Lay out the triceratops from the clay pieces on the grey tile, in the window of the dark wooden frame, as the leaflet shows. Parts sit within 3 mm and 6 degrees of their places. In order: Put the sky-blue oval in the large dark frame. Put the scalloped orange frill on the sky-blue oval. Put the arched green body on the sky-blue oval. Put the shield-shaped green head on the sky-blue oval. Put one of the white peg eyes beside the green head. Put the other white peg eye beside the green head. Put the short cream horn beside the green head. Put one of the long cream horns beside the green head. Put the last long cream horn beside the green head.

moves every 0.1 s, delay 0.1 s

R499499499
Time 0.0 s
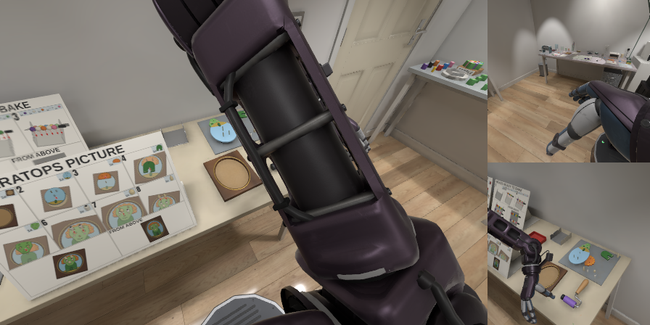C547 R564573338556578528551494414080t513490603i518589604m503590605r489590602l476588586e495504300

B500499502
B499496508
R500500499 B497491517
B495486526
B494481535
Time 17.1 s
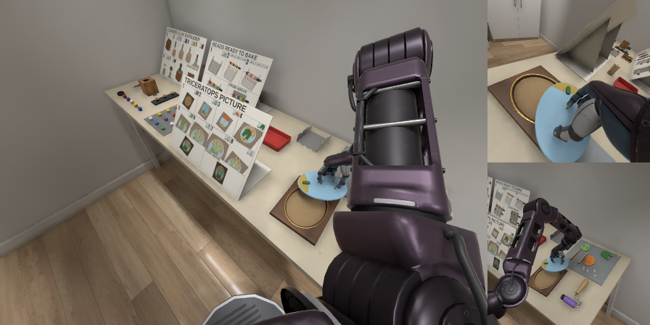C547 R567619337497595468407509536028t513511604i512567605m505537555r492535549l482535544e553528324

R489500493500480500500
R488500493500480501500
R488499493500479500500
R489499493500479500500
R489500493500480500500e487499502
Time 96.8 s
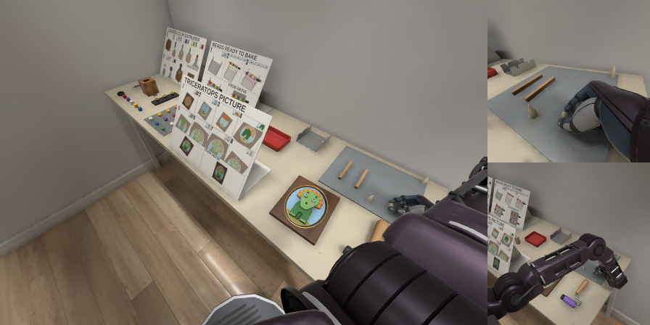C547 R621633325438568539553500585004t513527605i513553605m506537562r492534555l482533550e601550290

Ri501495500
Rt500503499i500496499m500500499r500500499
Ri500496498m500500498r500500498l500500499
Rl500500498
Ri501498499m500500498r500500498
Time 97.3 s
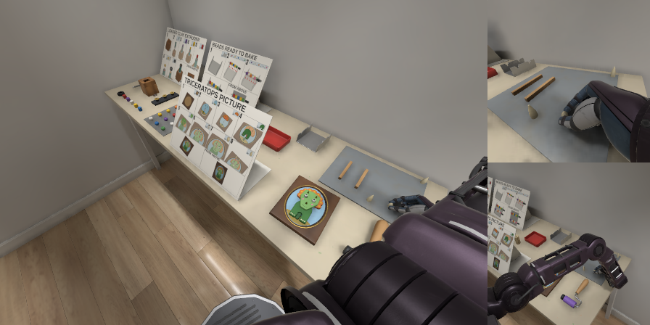C547 R621633325438568539553500585002t512529605i513550605m506537561r492534554l482533549e601550290

hold
hold
R499494500
R497488500
R490482500500499499500e494486510
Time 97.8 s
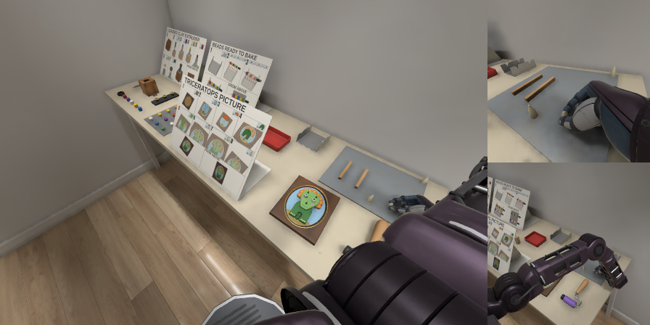C547 R620633325438568539553500585002t512529605i514551605m506537560r492534553l482533548e601549290

R480480500500498500500e492479510
R466484500500497500500e491476509
R453489501500496500500e490475508
R445493500500496500500
R442495500500495500500t502503499i500497499m500500499r500500499l500500499
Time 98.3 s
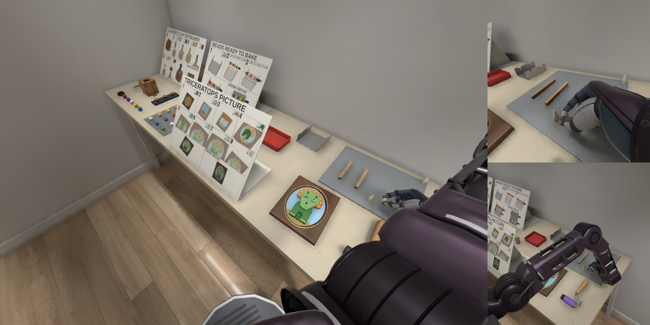C547 R608625325437569537550500586002t512529605i514551605m506537559r492534553l482533548e597538294

R441495500500495501500
R440495500500495501500
R440495500500495501500e490490509
R440496501500495500500e489493512
R442496500499495500500e492496508
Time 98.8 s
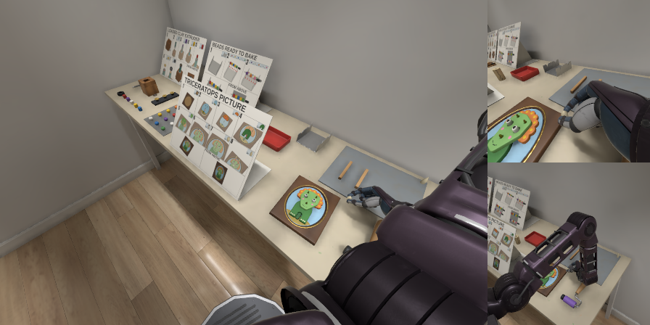C547 R576622325434568532543500590002t514529605i513551605m506537559r492534552l482533547e591529299

R443497500500495500500
R450499500500496501500
R460503500500497501500t499503499
R477505499
R489505499500499500500
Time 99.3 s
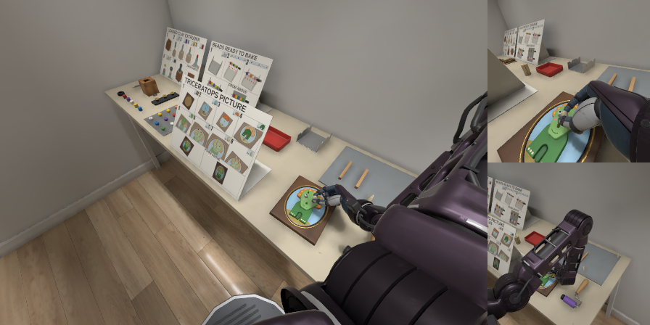C547 R552622326432568528537500593002t514529604i513551605m506537559r492534552l482533547e591532300

R496503500500499500500
hold
hold
hold
R499501500
R499502500
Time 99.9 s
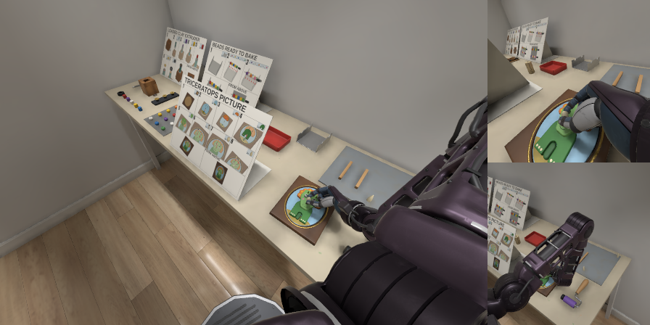C547 R551623326432568527537500593002t513529604i513551605m506537559r492534552l482533547e592533300

R499504499
R499505499
R499506500
R499506500
R499505500
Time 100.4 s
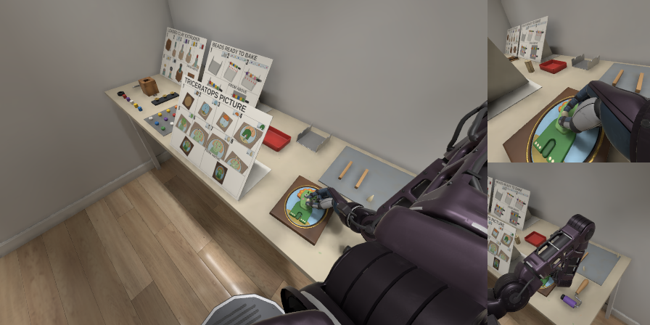C547 R551626326432568527537500593002t513529604i513551605m506537559r492534552l482533547e593536299

R500504500
R500503500
hold
hold
hold
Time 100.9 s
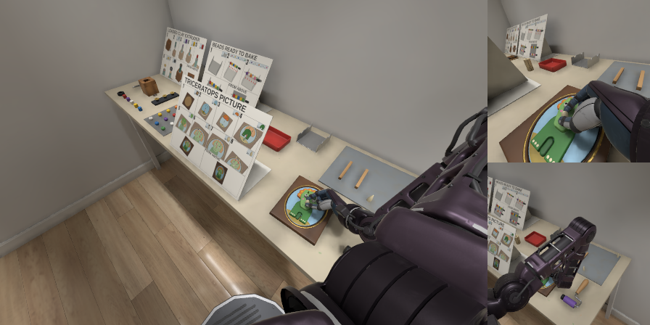C547 R551628326432568527537500593002t513529604i513551605m506537559r492534552l482533547e594538299

Rt500502500i500499500
Rt500499500i500499500
Rt500498500i500502500
Rt500496500i500504500
hold
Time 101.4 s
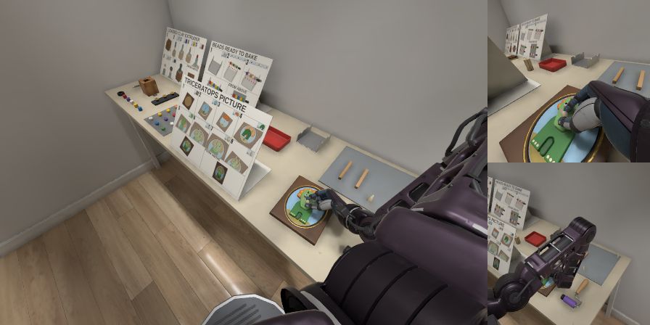C547 R551628326432568527537500593004t513527605i513551605m506537559r492534552l482533547e594538299

Rt500496500m500500501r500500501l500500501
Rm500500502r500500502
Ri499501500l500500501
Rm500500502r500500502l500500501
Rl500500501
Rl500500501
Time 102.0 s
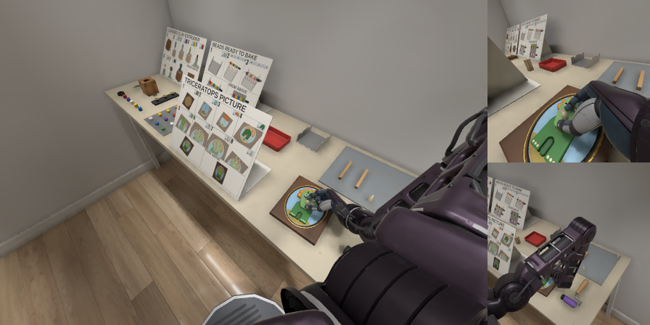C547 R551627326432568527537500593011t513523605i512556605m505537562r492534555l482533549e594538299

Rm499500501l500500501
hold
R499499499m500500501r500500501
R499495499
R499490500
R503484501500501500500
R510481501500503500500t500498500i500502500
R522483501501507500500
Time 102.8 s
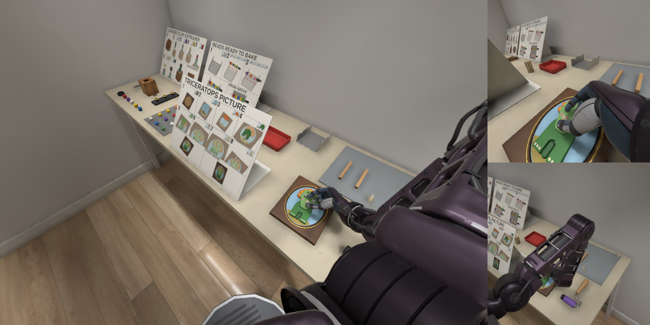C547 R552623326432568528538500593011t513523605i512556605m506537562r492534556l482533550e591531300

R534488502501510501500
R545495504501512502500
R552500504501514502500
R555502504501515501500
R555502504501515501500
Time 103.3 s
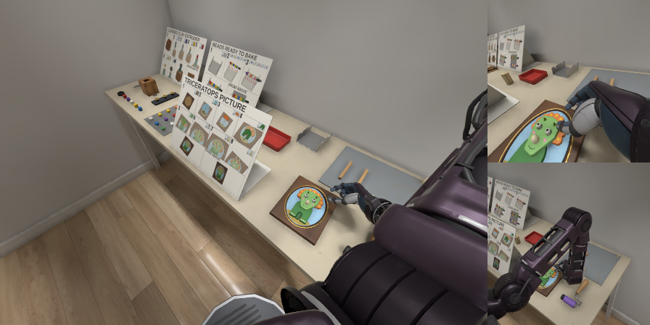C547 R570619327436566539552500585013t513521605i513558605m506537562r492534556l482533550e590527299

R553501504502515501500
R553501504502516501500e508507493
R555502504502516501500
R554502504501515501500
R554502504501516501500
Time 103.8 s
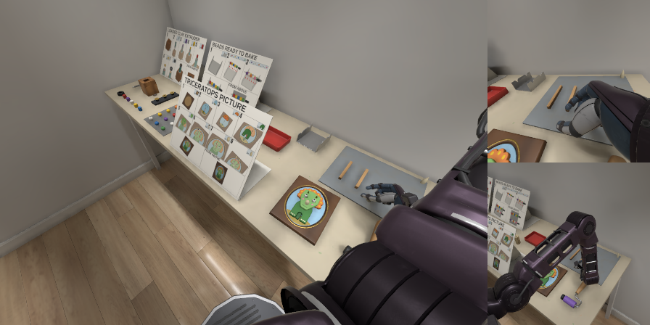C547 R598620330447564556572500569014t513521605i513558605m506537562r492534556l482533550e593530297

R553501505502516500500
R555501504502516500500e505515500
R555502504502516500500
R554502505501516500500
R554502505502516500500
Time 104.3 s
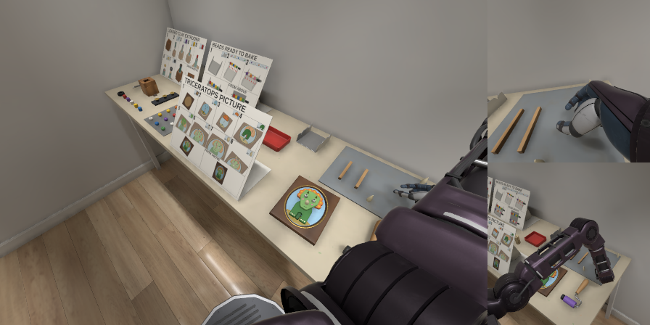C547 R629621333463561570589500546014t513521605i513558605m506537562r492534556l482533550e596538295

R553501504502516500500
R553502504502516500500
R549502504501515500500
R544501504502513500500
R533501503501510500500
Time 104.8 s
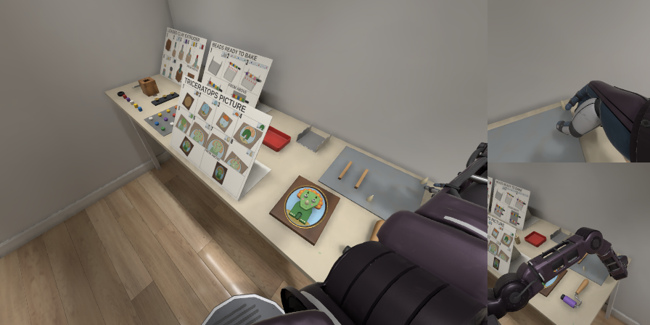C547 R656622335481558579597500523014t513521605i513558605m506537562r492534556l482533550e600548292

R521501502501507500500
R509500501
R502500500500502499500
hold
R499499500500501500500
